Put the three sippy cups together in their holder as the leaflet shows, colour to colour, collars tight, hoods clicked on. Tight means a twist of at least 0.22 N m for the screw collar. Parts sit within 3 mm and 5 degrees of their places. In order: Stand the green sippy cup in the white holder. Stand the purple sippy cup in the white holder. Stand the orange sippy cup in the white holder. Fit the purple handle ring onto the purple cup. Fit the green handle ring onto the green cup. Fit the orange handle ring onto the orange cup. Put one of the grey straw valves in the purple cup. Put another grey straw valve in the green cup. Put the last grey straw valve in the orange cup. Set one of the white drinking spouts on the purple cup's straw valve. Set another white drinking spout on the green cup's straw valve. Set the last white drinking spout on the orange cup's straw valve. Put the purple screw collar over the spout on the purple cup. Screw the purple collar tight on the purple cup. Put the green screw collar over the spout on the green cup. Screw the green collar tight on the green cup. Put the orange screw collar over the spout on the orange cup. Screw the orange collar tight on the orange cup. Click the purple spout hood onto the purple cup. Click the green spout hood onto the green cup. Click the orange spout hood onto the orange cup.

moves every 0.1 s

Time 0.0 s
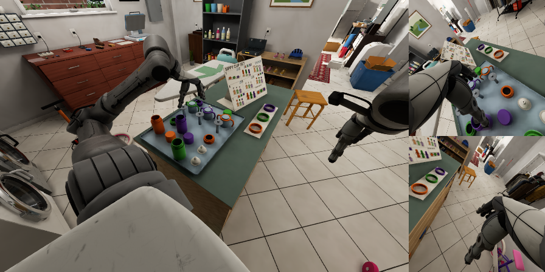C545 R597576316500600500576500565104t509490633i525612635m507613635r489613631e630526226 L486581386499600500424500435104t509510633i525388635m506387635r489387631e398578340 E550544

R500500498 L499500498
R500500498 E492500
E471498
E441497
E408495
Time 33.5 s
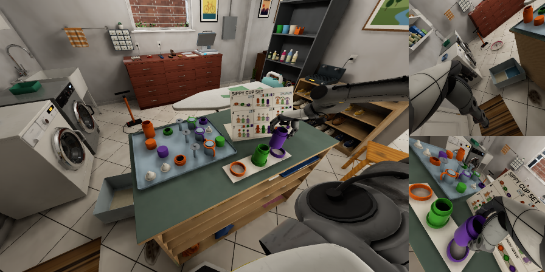C540 R598609383499600501424499565056t513515634i525587635m507587635r489547560e631515294 L341582253500600500545500411104t509510633i525388635m506387635r489387631e365580158 E473540

R526517496t501523496
R509515498t501523496
R501510499t501523496
R499506498t501523496
Rt500523496
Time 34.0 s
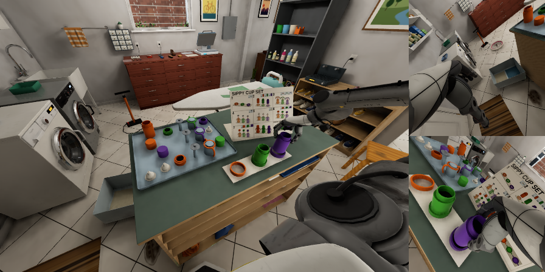C540 R602616382500600500424500565056t513515634i525587635m507587635r489547560e631517295 L341582253500600499545500411104t509510633i525388635m506387635r489387631e365580157 E473540

Rt500523496
Rt500523496
Rt500523496
Rt500523496
Rt500523496
Rt500523496
R499499499t500523496
Rt500523496
Rt500523496
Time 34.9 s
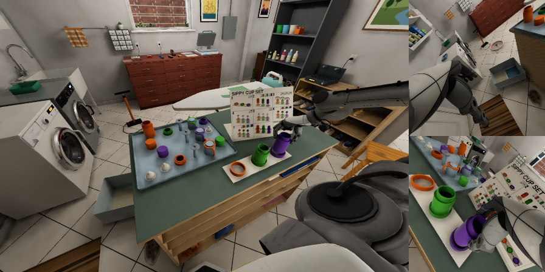C540 R601616382500600500424500565056t513515634i525587635m507587635r489547560e631517296 L341582253500600499545500411104t509510633i525388635m506387635r489387631e365580157 E473540

Rt500523496
Rt500523496
Rt500523496
R502499500t500523496
R502500501t500523496
R501500500t500523496
R501501499t500523496
R501503499t499523496
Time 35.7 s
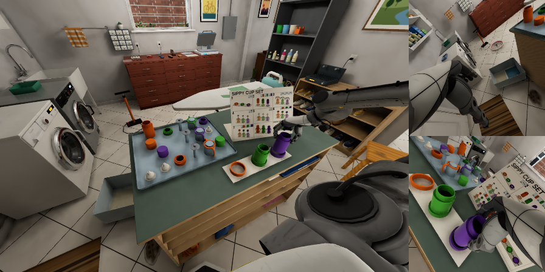C540 R602616382500600500424500565056t513515634i525587635m507587635r489547560e631518296 L341582253500600499545500411104t509510633i525388635m506387635r489387631e365580157 E473540

R500504499t499523496
R500505499t499523496
R500505499t499523496
R500504499t499523496
R500504499t499523496
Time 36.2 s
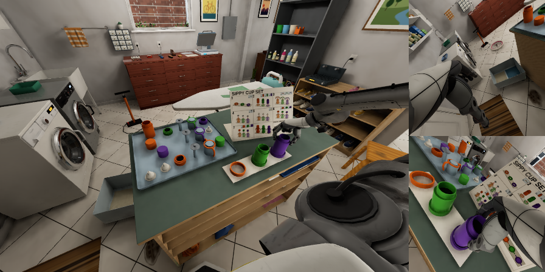C540 R602619382500600500424500565056t513515634i525587635m507587635r489547560e631519298 L341582253500600499545500411104t509510633i525388635m506387635r489387631e365580157 E473540

R500505499t499523496
R501505499t499523496
R501505499t499523496
R500504499t499523496
R500504499t499523496
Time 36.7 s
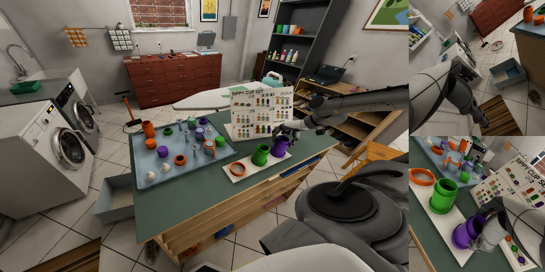C540 R602622382500600500424500565056t513515634i525587635m507587635r489547560e631520299 L341582253500600500545500411104t509510633i525388635m506387635r489387631e365580157 E473540

R500504499t499523496
Rt499523496
Rt499523496
Rt499523496
Rt499523496
R500501499t499516498i500491499m500493499
R500501499500499500500t500505500i500497500m500498500
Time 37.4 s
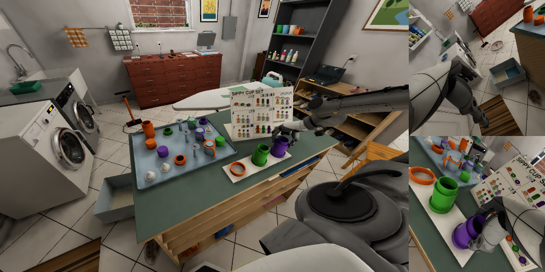C540 R602623382500600500424500565057t513515634i526587635m507587635r489547560e631520300 L341582253500600500545500411104t509510633i525388635m506387635r489387631e365580158 E473540

R500500499500498500500t500499500i500501500m500501500
hold
Ri500501500m500501500
Rt500499500i500501500m500501500
Rt500497500i500504500m500504500
Rt499493500i500507500m500507500r500498504
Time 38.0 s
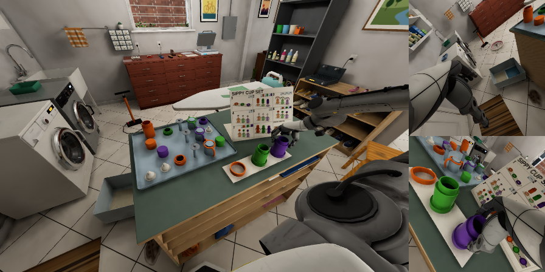C540 R602624382500600500423500564064t512511634i526591636m507591635r489547560e631521300 L341582253500600500545500411104t509510633i525388635m506387635r489387631e365580157 E473540

Rt499493500i500507500r500497507
Ri500504500m500504500r500497507
R500497499t500499500i500501500r500499506
R501487499t500498500i500502500m500503500r500500504
R499475499r500500503
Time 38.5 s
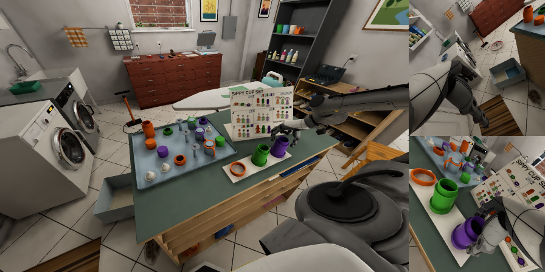C540 R602620382500600500423500564076t511505634i526597636m507597635r489544570e631520299 L341582253500600499545500411104t509510633i525388635m506387635r489387631e365580157 E473540

R492461500
R482453502
R464461506
R448475510
R440488512
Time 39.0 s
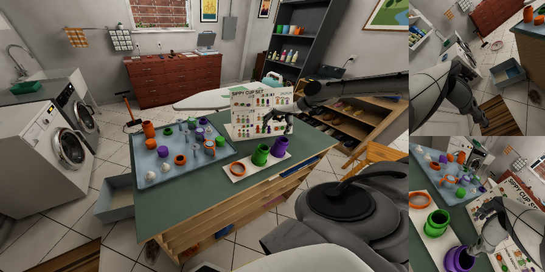C540 R584602386500600500423500564078t511504634i526598636m507598635r489543571e631515296 L341583253500600500545500411104t509510633i525388635m506387635r489387631e365580158 E473540

R437495513
R437499512
R437499511
R436499511
R437500512e485529540
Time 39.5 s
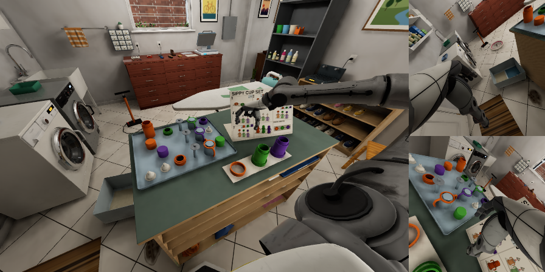C540 R550601393500600500423501564078t511504634i526598636m507598635r489543571e627527312 L341582253500600499545500411104t509510633i525388635m506387635r489387631e365580157 E473540

R437500512
R436499512
R437500512
R436499512501501501500
R437499512
